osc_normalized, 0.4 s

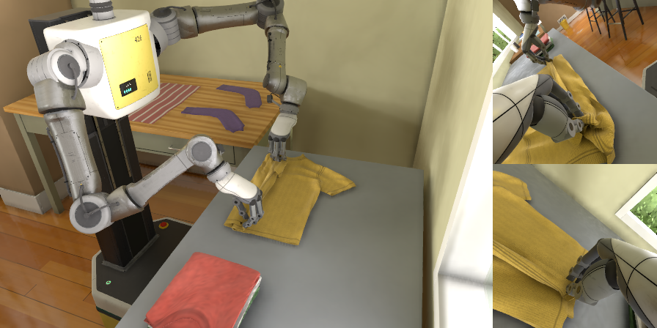R 598 -188 36, 0 0 -100, 100 6 0, 0, tips 18 45 133, 25 60 136, 7 59 135, -11 53 131. L 553 148 36, 0 0 -100, 0 100 0, 0, tips 18 -45 133, 25 -60 135, 7 -60 135, -11 -55 132. Base. Camera 969 -893 700, -39 76 -53, 90 43 -5

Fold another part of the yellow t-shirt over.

[0.032, 0.000, 0.000, 0.000, 0.000, 0.000, 1.00, -0.010, -0.092, 0.029, 0.008, 0.060, 0.017, -0.001, 0.036, 0.007, 0.000, 0.048, 0.000, 0.016, 0.007, 0.001, 0.000, 0.000, 0.000, 0.98, -0.010, 0.089, 0.024, 0.008, -0.061, 0.015, 0.002, -0.043, 0.009, 0.000, -0.042, -0.003, 0.000, 0.000, 0.000]
